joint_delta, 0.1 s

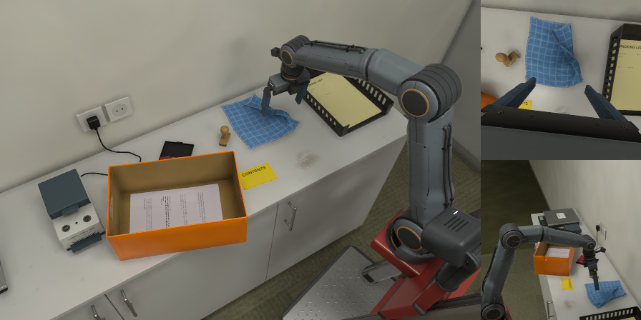R joints 5 16 97 -3 57 14, 671 -64 143, 16 -6 -99, -31 -95 1, 128. Torso joints 532. Camera 46 759 1174, 43 -43 -80, -70 -72 1

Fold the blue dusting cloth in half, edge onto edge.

R501511489503499483460
